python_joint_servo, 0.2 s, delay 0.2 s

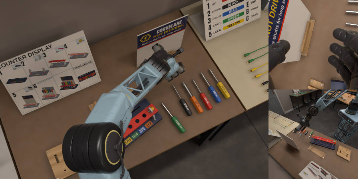R joints -46 44 -43 100 -130 -13 -75, 885 156 1056, 62 -10 -78, -53 -78 -33, 77, tips 0 -57 176, 30 44 178, 0 43 178, -30 44 178. Torso joints 558. Base. Camera 207 113 2275, 38 11 -92, 30 -95 1
arm.servo_j([-0.800, 0.766, -0.744, 1.750, -2.261, -0.218, -1.304])
arm.gripper.move(0.077)
arm.move_thumb(0.000, -0.057, 0.176)
arm.move_index(0.030, 0.044, 0.178)
arm.move_middle(0.000, 0.043, 0.178)
arm.move_ring(-0.030, 0.044, 0.178)
torso.move(0.558)
base.move(0.000, 0.000, 0.000)

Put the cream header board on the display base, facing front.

arm.servo_j([-0.952, 0.924, -1.047, 1.588, -2.330, -0.410, -1.087])
arm.gripper.move(0.045)
arm.move_thumb(0.000, -0.041, 0.176)
arm.move_index(0.030, 0.029, 0.179)
arm.move_middle(0.000, 0.027, 0.178)
arm.move_ring(-0.030, 0.028, 0.178)
